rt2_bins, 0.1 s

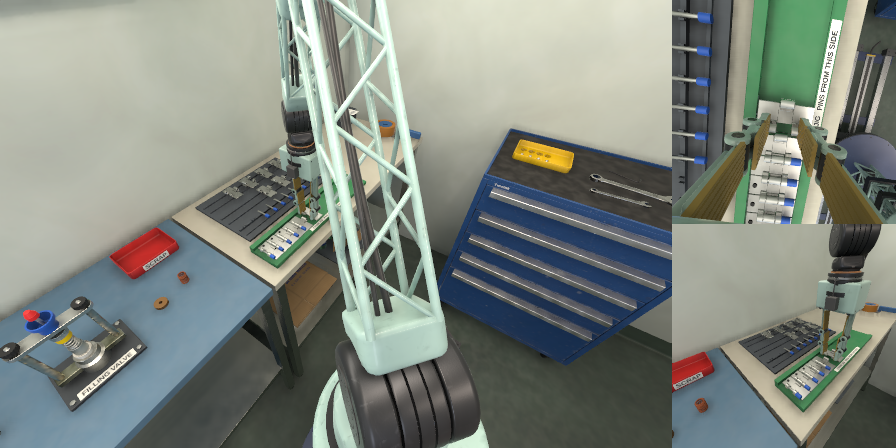R 552 -418 57, 0 0 -100, -100 -2 0, 41. Camera 28 143 726, 42 -58 -70, -81 -58 0

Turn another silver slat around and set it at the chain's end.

0 129 130 126 128 128 128 209
